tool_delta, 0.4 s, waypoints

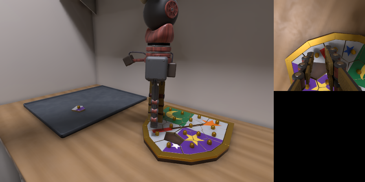R 55 197 373, 0 100 0, 22 0 97, 24. Base. Camera 265, 0 29 96, 100 -1 0

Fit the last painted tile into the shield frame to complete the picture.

R635548489500500457500
